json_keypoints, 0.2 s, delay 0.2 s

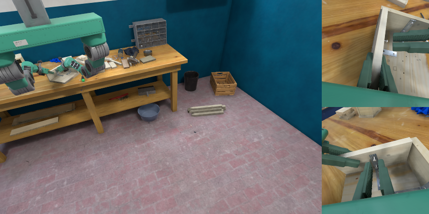R 754 69 872, 68 58 -44, 65 -76 0, 15. L 750 118 860, 50 -58 -64, -76 -65 0, 14. Base. Camera -1108 -61 1604, 68 -37 -64, -51 -86 -5
{"right": {"points": [672.3, -1.3, 925.3, 742.5, 82.2, 872.2, 765.4, 55.6, 872.3]}, "left": {"points": [689.7, 188.3, 937.2, 736.8, 107.2, 860.4, 762.6, 129.2, 860.5]}, "base": [0.0, 0.0, 0.000]}

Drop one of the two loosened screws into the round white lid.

{"right": {"points": [683.3, 8.5, 918.5, 753.4, 92.1, 865.5, 776.3, 65.5, 865.6]}, "left": {"points": [687.5, 187.7, 932.0, 738.7, 111.0, 854.5, 754.1, 123.8, 854.5]}}
